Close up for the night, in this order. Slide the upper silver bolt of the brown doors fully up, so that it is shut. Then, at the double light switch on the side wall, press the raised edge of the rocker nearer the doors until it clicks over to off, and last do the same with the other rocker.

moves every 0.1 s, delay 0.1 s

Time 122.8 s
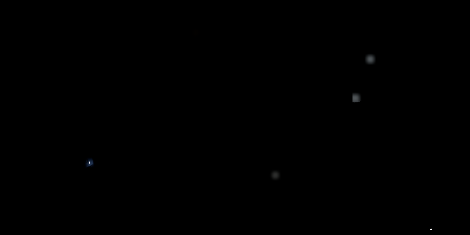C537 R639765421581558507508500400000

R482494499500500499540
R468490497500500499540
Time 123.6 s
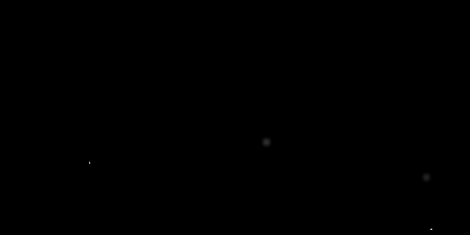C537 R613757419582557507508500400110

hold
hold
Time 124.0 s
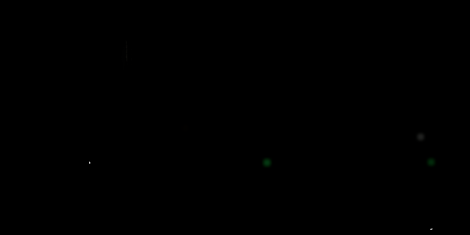C537 R613757419582557507508500400110

hold
hold
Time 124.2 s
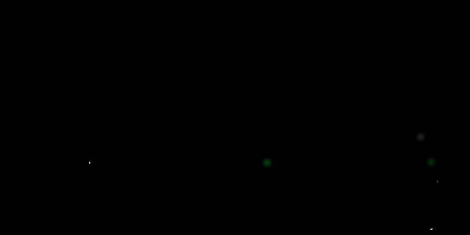C537 R613757419582557507508500400110

hold
hold
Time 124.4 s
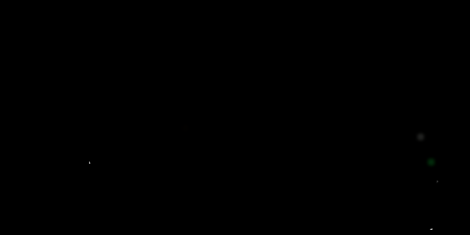C537 R613757419582557507508500400110

hold
hold
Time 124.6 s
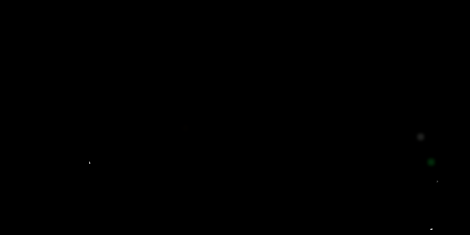C537 R613757419582557507508500400110

done
